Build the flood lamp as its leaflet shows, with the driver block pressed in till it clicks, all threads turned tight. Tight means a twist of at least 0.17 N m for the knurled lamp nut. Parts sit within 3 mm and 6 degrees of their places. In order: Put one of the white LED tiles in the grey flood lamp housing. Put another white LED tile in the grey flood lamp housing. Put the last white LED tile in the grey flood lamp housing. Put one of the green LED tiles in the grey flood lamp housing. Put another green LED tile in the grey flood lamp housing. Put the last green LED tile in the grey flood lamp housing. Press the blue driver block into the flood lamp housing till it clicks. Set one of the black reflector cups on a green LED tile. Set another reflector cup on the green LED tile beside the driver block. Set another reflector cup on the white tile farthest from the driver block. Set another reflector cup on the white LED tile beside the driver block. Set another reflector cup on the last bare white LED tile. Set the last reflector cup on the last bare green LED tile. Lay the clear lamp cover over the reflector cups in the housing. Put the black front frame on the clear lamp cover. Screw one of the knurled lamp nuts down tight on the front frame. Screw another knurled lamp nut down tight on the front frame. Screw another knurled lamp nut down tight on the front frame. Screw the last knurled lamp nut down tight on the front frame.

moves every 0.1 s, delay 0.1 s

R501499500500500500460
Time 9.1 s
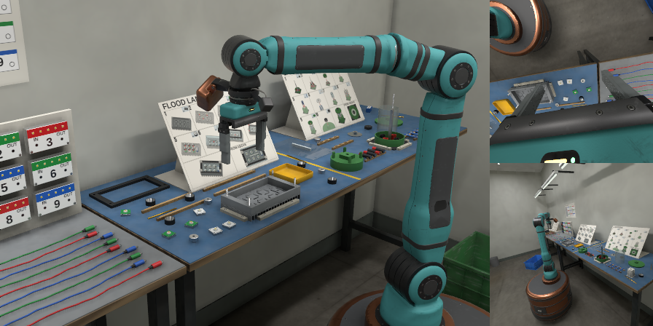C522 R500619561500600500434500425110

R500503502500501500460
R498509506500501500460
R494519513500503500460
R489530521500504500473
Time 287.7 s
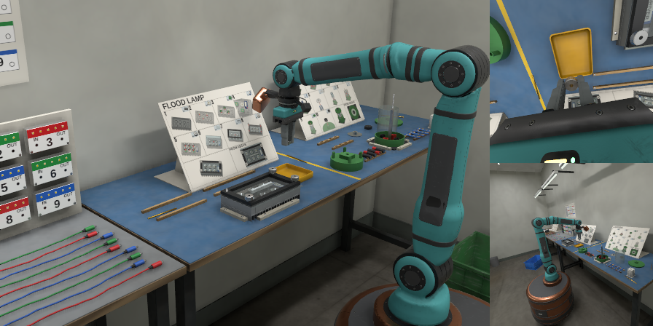C522 R536659696501600501444501417024

R466496444499436501500
R465497445499436501500
R464497446499436500500
R464497446499436500500
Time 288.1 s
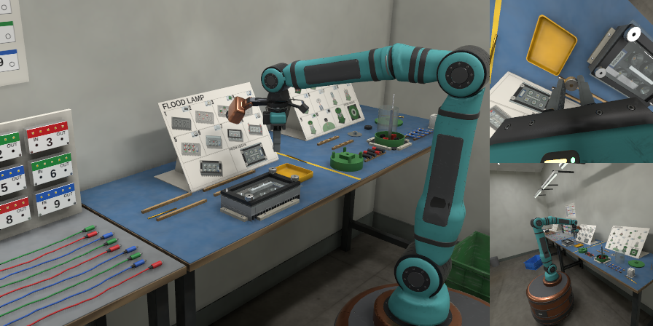C522 R525658679501600501509501400024

R463496447499436500500
R462496447498436500500
R461496447498436500500
R461496447498436500500
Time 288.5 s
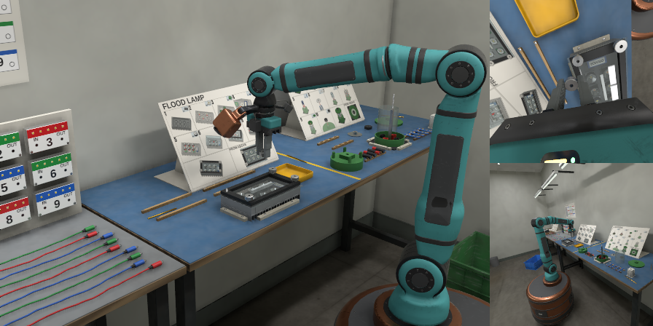C522 R514657663501600501570500429024

R461497447499435500500
R461497447499435500500
R461498448499435500500
R461499448499436500500
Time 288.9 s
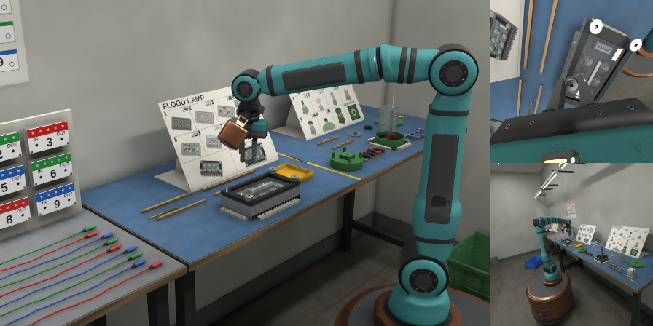C522 R502656647500600501599500490024

R463502451499440500500
R467504456499446500500
R476509467499460500500
R484511478499473500500
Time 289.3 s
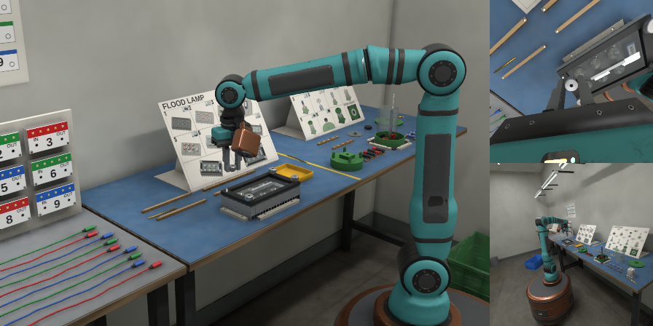C522 R491657632500600501586499551024

R493510489
R497506495
hold
hold
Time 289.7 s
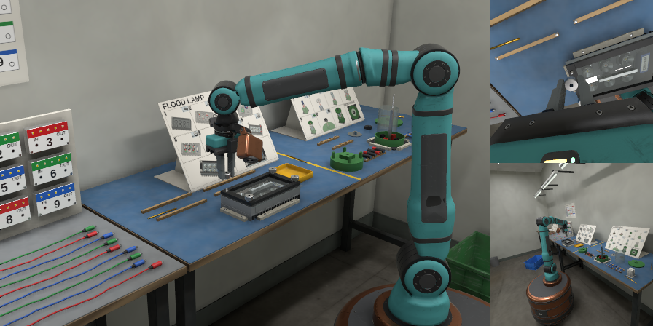C522 R488660628500600500576500565023

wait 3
R502499501
R503499501
hold
hold
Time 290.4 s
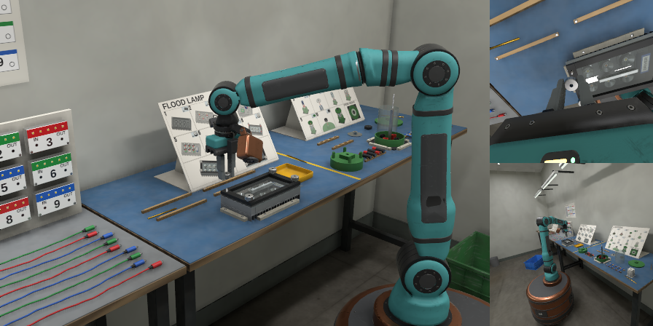C522 R488661628500600500576500565023

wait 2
R501506501
R501513501
R501519502
R501520501
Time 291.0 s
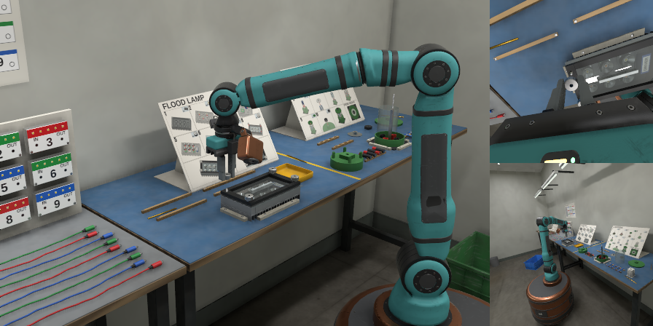C522 R488662628500600500576500565023

R501518501
R502514500
R501511500
R501507500
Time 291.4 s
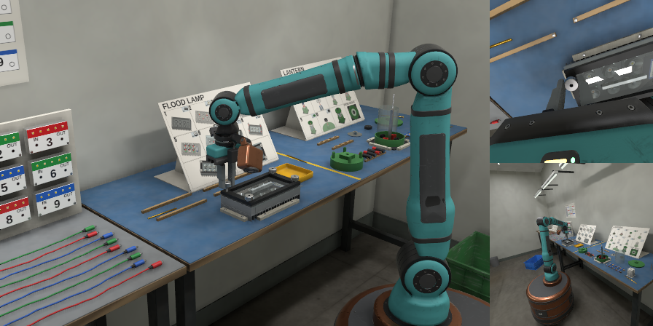C522 R488668629500600500576500565023

R501505500
hold
hold
R502499500501522500500
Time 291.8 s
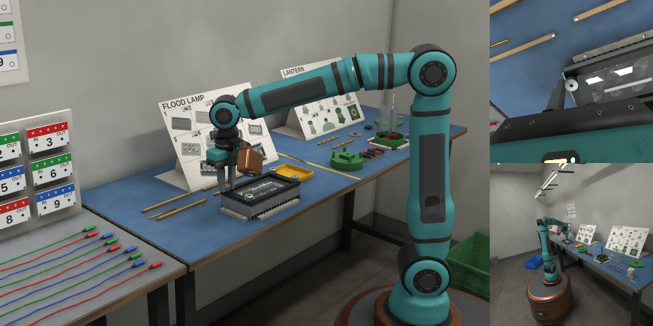C522 R488670629500600500576500565023

R502499500501544501500
R502499501500564501500
R502499501500572501500
R502499501500575501500
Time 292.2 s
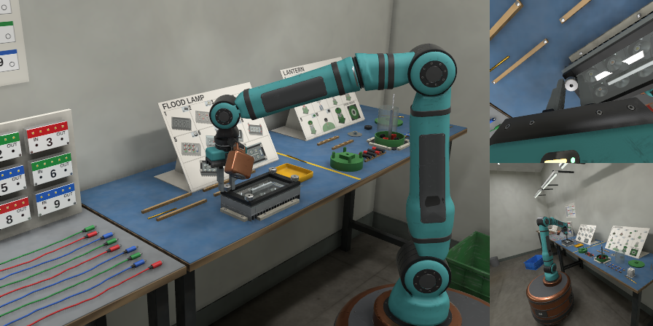C522 R488670629500600501593500536023

R502499500500575501500
R502499500500575501500
R502499500500575501500
R502499500500576501500
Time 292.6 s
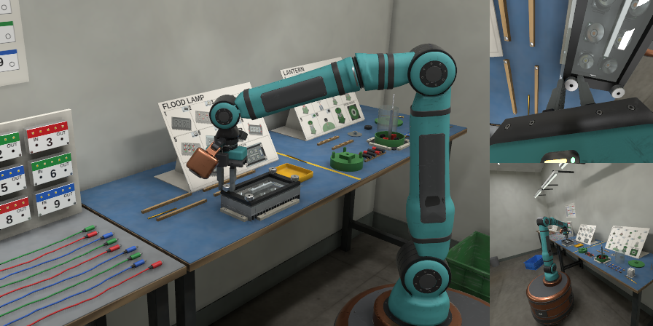C522 R488670629500600500591500459023

R502499500500576501500
R502499500500576501500
R502499500501576500500
R502499500501576500500
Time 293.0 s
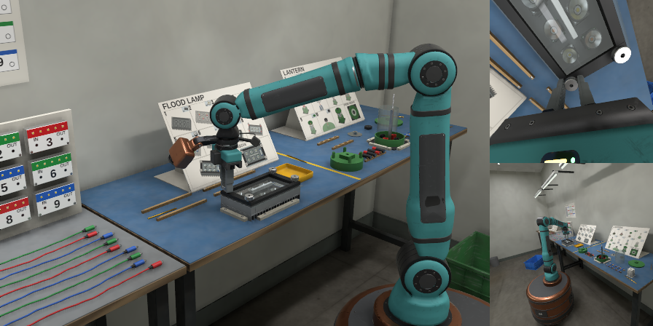C522 R488670629500600500533500406023

R502499500501576500500
R502499500500575500500
R502499500500575500500
R502499500500575500500
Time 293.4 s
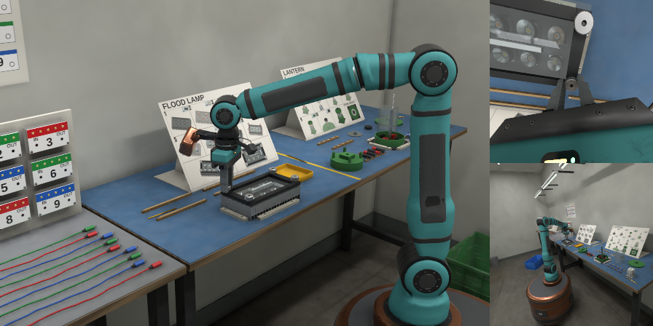C522 R488670629500600500455500411023

R502499500500576500500
R502499500500576500500
R502499500500576500500
R502499500500575500500
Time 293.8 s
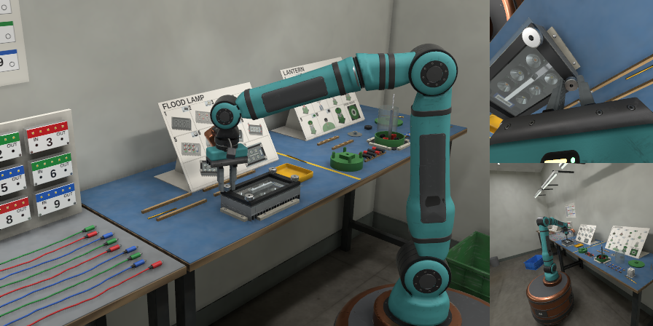C522 R488671629499600500404499471023

R502499500500575499500
R502499500500575499500
R502499500500575500500
R502499500500576500500
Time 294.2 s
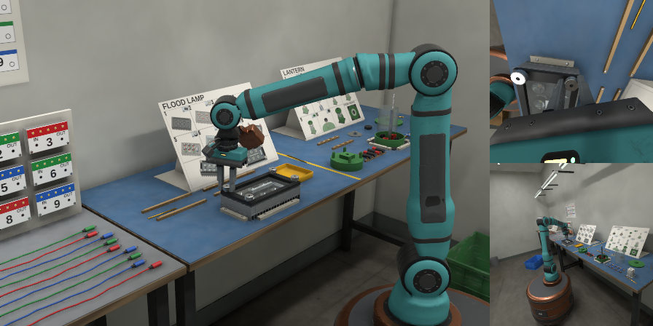C522 R488671629499600501412499548023

R502499500499575500500
R502499500499562500500
R502499500499540500500
hold
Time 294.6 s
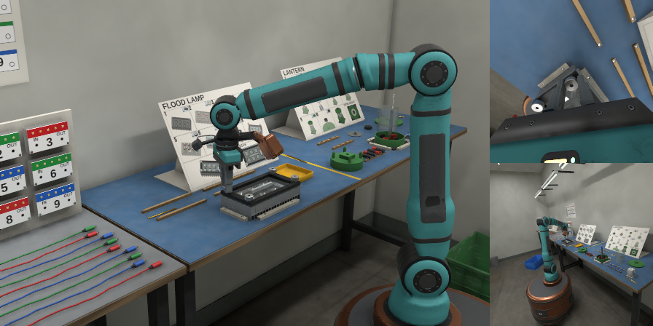C522 R488671629500600501472499596023

hold
hold
hold
R502499500500496500510
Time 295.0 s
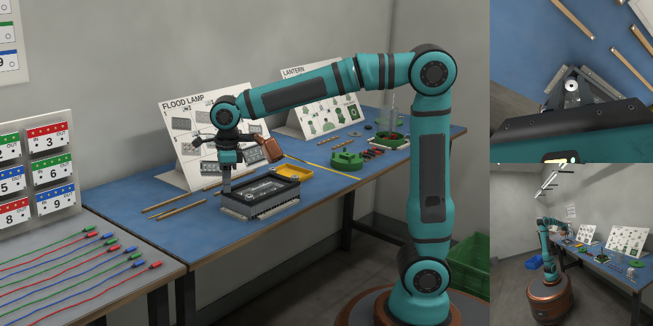C522 R488671629500600501489499599023

R502499500500477500500
R502498500500455500500
R501498500500436500500
R501498500500427500500
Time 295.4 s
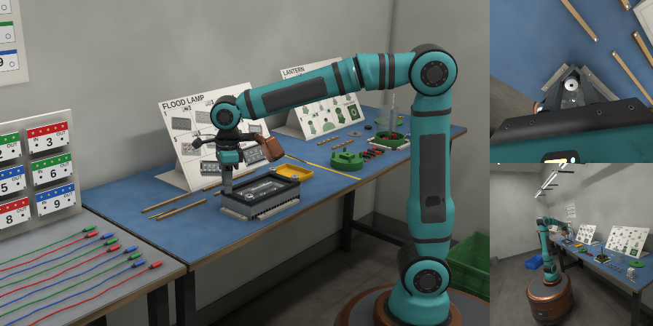C522 R488671629500600500472499596033

R501498500500424500500
R501498500500424500500
R501498500501423500500
R501498500501423500500
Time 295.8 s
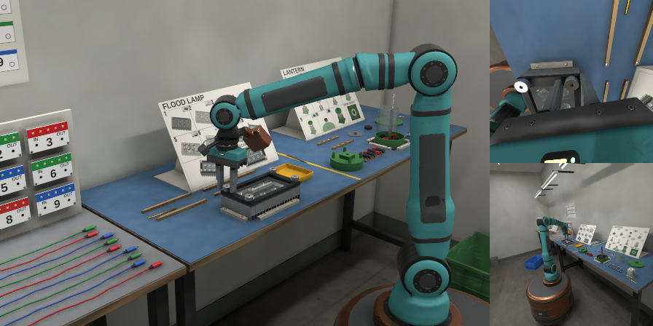C522 R488670629500600500412500548033

R502499500501423500500
R502499500500424500500
R502499500500424500500
R501499500500424500500
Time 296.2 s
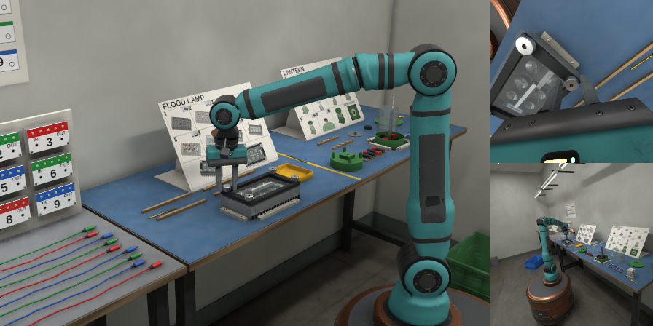C522 R488670629500600500405501469033

R501498500500423500500
R501498500500423500500
R501498501499423500500
R502499501499423500500
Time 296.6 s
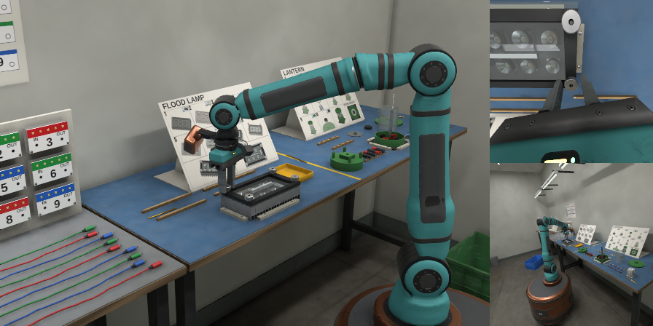C522 R488670629501600501458501409033

R502499501499424500500
R502499500499424500500
R501498500499424500500
R501498500499423500500
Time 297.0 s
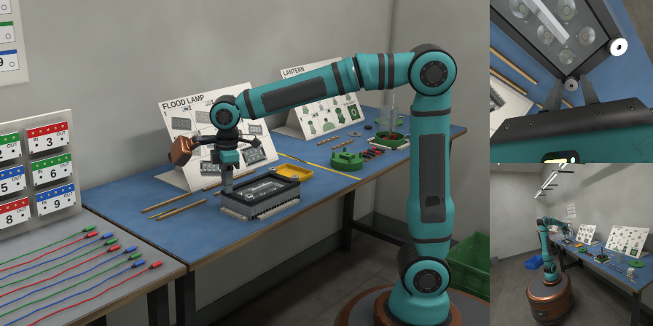C522 R488670629500600501537500407033

R501499500500423500500
R501499500500423500500
R501499500500423500500
R501498500500423500500
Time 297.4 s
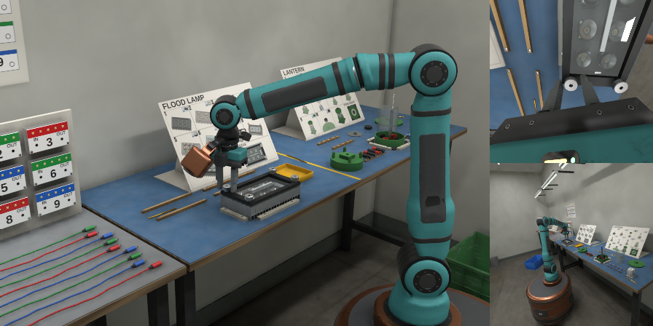C522 R488670629500600501593500464033

R501498500500424499500
R501499500500424499500
R501499500500424499500
R501499500500423499500
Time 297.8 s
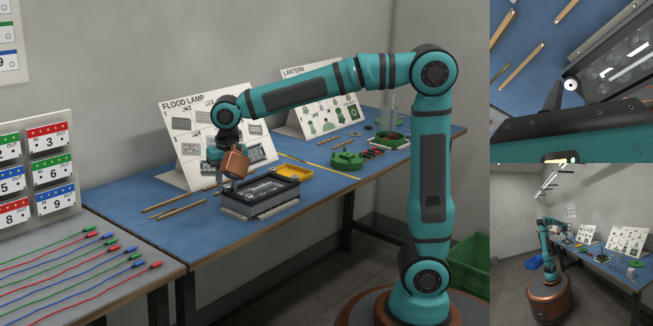C522 R488670629500600501590500543033

R501498500500433499500
R501498500500455500500
R501499500500477500500
hold
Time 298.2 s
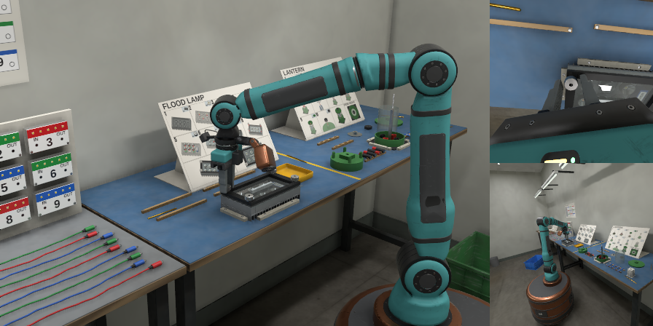C522 R488670629500600500538500592033

hold
hold
hold
R501498500500523500466
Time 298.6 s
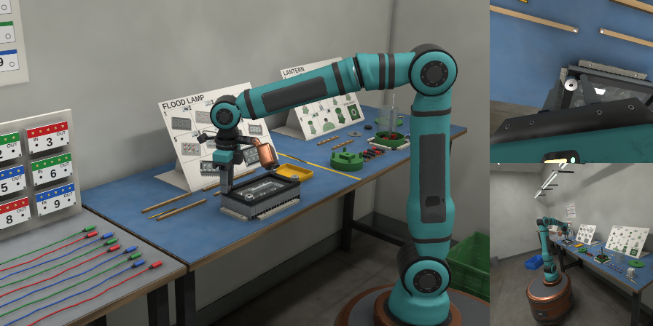C522 R488671629500600500532500595033

R501498500500545500500
R501498500500565500500
R501498500500573500500
R501498500500576500500
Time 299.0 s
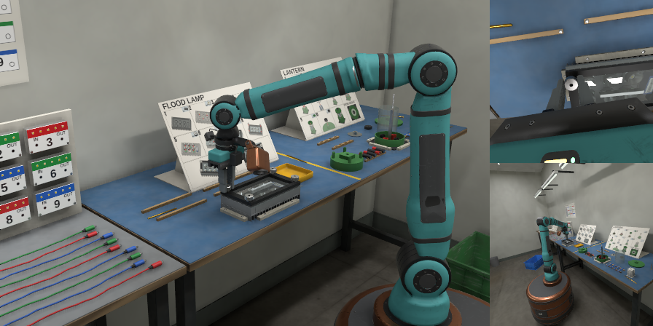C522 R488671629500600500562500579023

R501498500500577501500
R502498500500577501500
R502498501500577501500
R502498501500577501500
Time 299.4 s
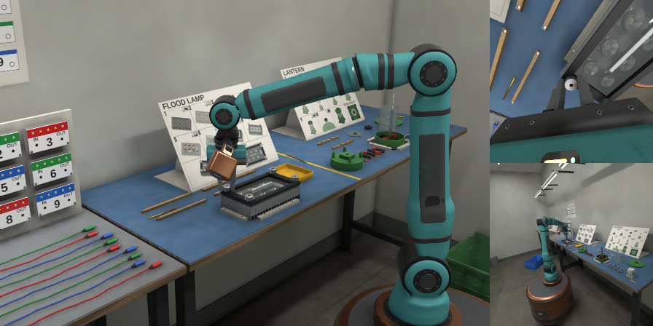C522 R488671629500600500600500499023

R502498501500577501500
R502498500500577501500
R502498500501576501500
R502498500501576501500
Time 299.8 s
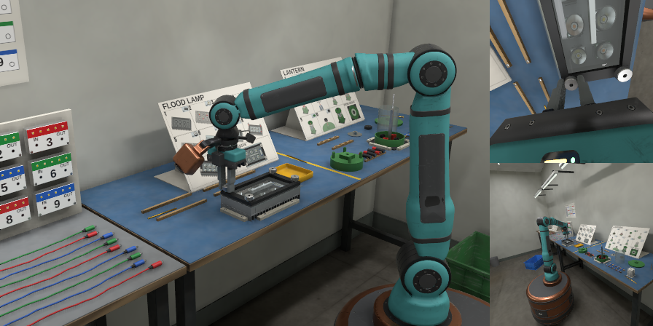C522 R488671629500600500567500426023

R502498500501576500500
R502498500501577500500
R502498500501577500500
R502499500501577500500
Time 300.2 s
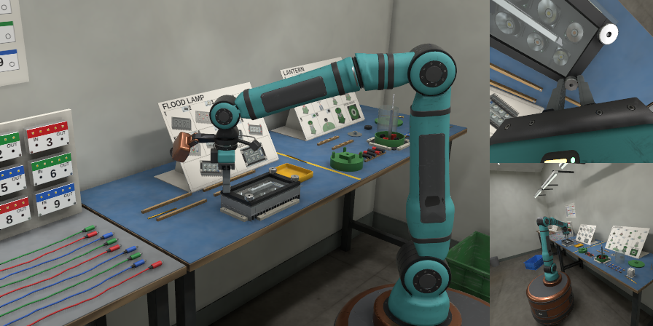C522 R488671629500600500493500400023

R502498500501577500500
R502498500501577500500
R502498500500577500500
R502498500500576500500
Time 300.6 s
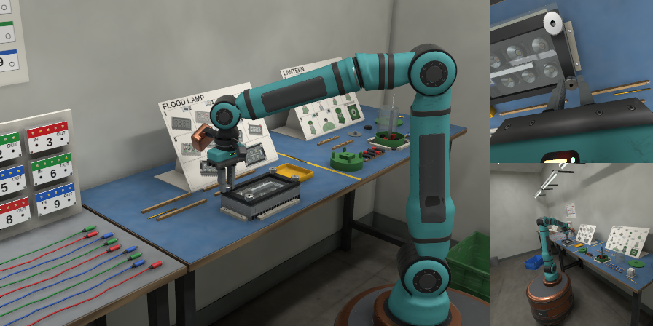C522 R488671629500600500422500437023

R502498500500576500500
R502498500500576500500
R502498500500577500500
R502498500500577500500
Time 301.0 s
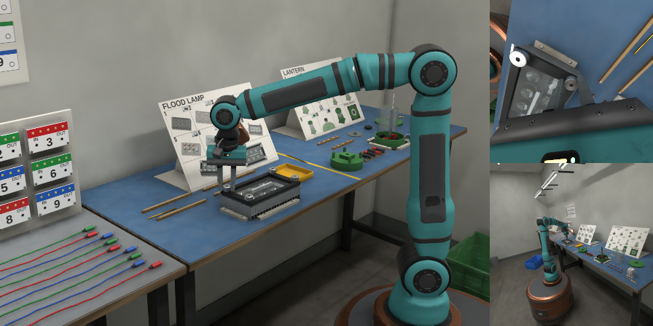C522 R488671629500600500401500514023

R502498500500577500500
R502498500500577500500
R502498500500577500500
R501498500500566500500
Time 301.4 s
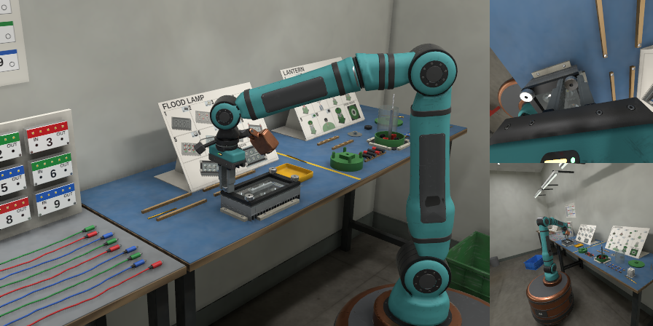C522 R488671629500600500443500582023

R501498500500545500500
hold
hold
hold
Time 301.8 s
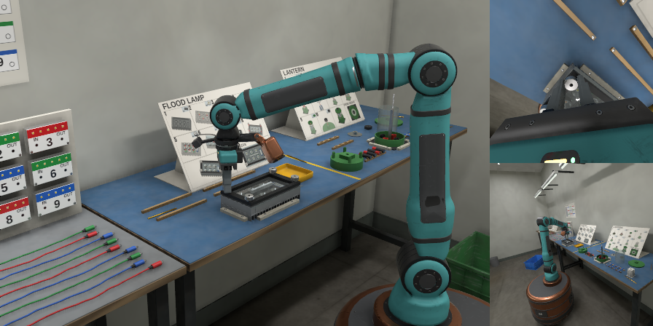C522 R488671629500600500487500599023

hold
hold
R501498500500478500510
R501498500500455500500
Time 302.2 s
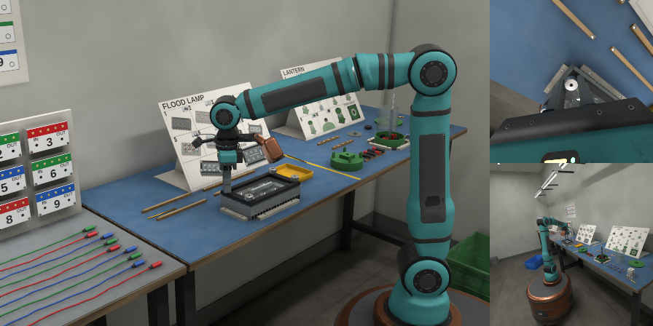C522 R488671629500600500488500599025

R501499500500435500500
R502499500500426500500
R502499500500424500500
R502499500500423500500
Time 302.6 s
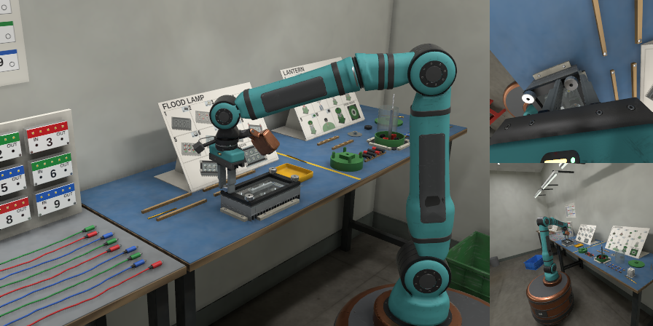C522 R488671629500600500431500572033

R501499500500423500500
R501499500500423501500
R501499500500423501500
R502498500500424501500
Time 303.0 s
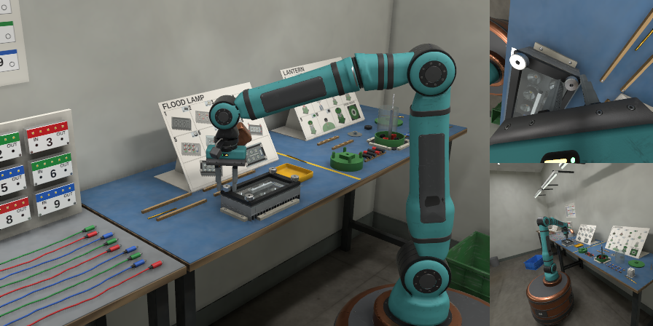C522 R488671629501600500400501499033

R502498500500424501500
R501498500500424501500
R501499500500423500500
R501499500500423500500
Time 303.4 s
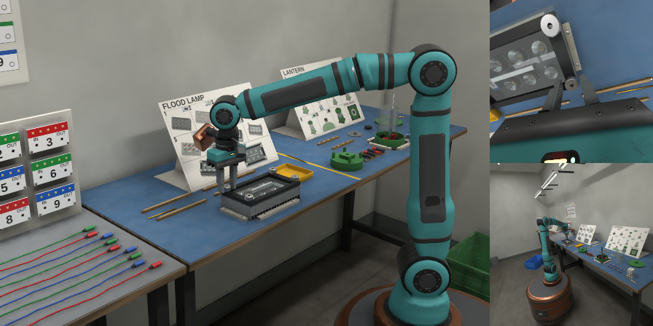C522 R488671629500600500432500427033

R501499500500423500500
R501498500500423501500
R501498500500424501500
R502498500500424500500
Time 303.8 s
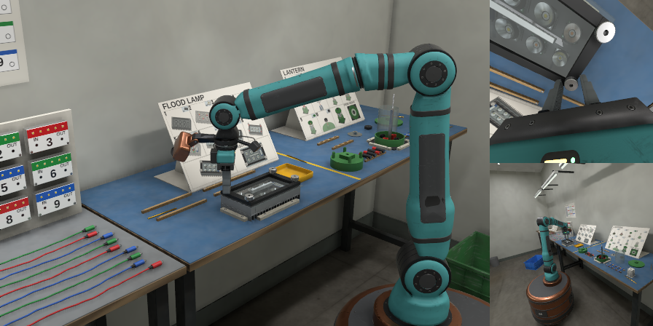C522 R488671629500600501508501400033

R502499500500424500500
R501499500500423500500
R501499501499423500500
R501498501499423499500
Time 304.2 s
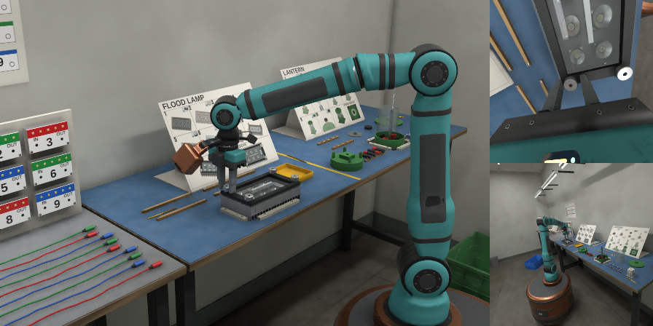C522 R488671629500600501578501437033

R501498501500423499500
R501499500500424499500
R501499500500424500500
R501499500500424499500
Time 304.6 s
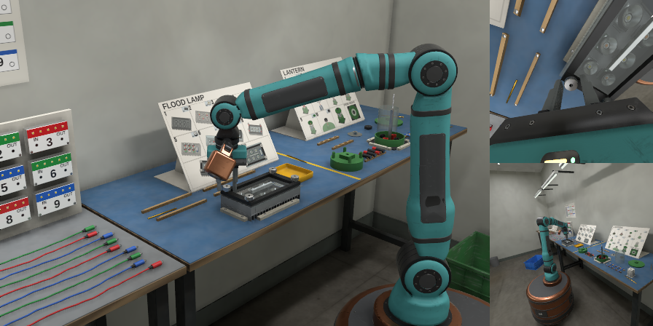C522 R488671629500600501599500514033

R501499500500423499500
R501498500500423499500
R501499500500433500500
R501498500500455500500
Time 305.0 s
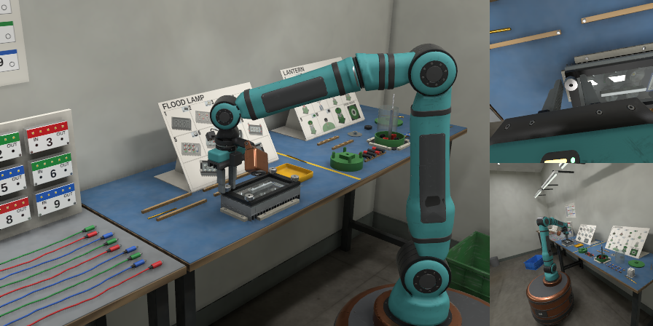C522 R488671629500600500558500582033

hold
hold
hold
hold
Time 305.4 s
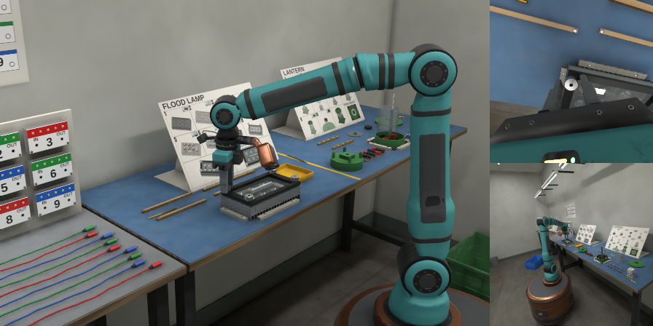C522 R488671629500600500532500595033

R502499500
R502499500500510500466
R502499500500531500500
R501499500500553500500
R501499500500568500500
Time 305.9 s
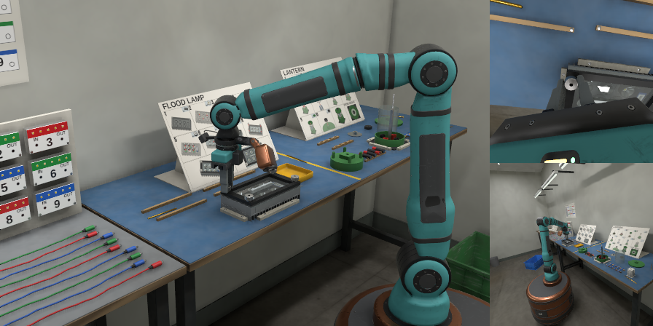C522 R488671629500600500546500589023

R501499500500575500500
R501499500500576500500
R501499500500577500500
R501499500500577501500
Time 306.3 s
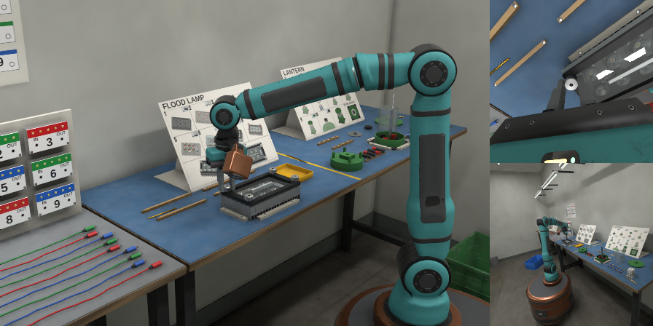C522 R488671629500600500595500531023

R502499501500577501500
R502499501500577501500
R502499501500576501500
R502499500500576501500
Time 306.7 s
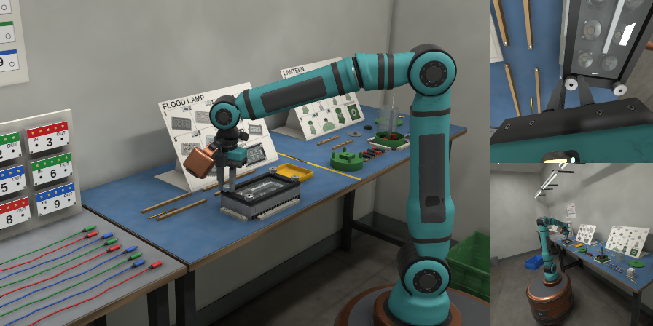C522 R488671629500600500588500452023

R502499500501576500500
R502499500501577500500
R502499500501577500500
R502499500501577500500
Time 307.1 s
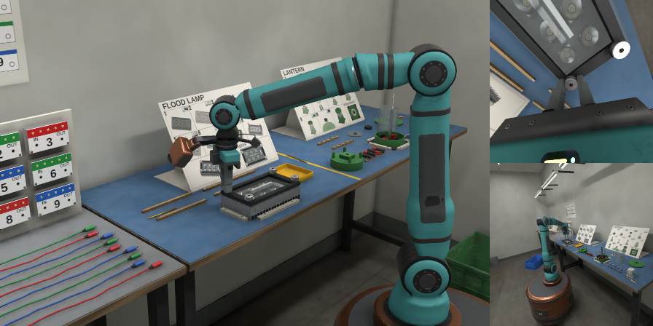C522 R488671629500600500525500403023

R503499500501577500500
R503499500501577500500
R503499500501577500500
R502499500500576500500
